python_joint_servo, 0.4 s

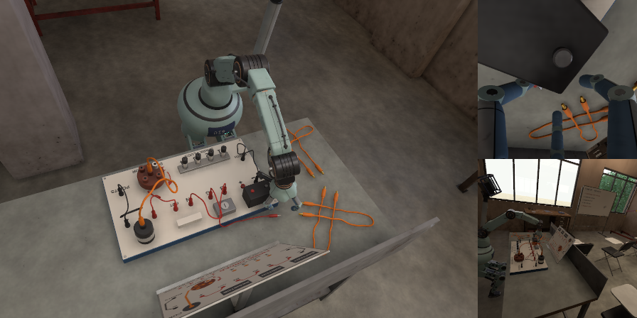R joints 7 34 64 13 71 -103, 594 -17 53, 0 20 -98, -4 98 20, 74, tips 0 -45 147, 39 22 147, -39 22 147. Torso joints 128. Base. Camera 1017 -499 1047, -52 33 -79, 42 90 10
arm.servo_j([0.114, 0.600, 1.124, 0.235, 1.245, -1.798])
arm.gripper.move(0.074)
arm.move_thumb(0.000, -0.045, 0.147)
arm.move_index(0.039, 0.022, 0.147)
arm.move_middle(-0.039, 0.022, 0.147)
torso.move(0.128)
base.move(0.000, 0.000, 0.000)

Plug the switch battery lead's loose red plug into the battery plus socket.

arm.servo_j([0.104, 0.656, 1.103, 0.209, 1.205, -1.818])
arm.gripper.move(0.073)
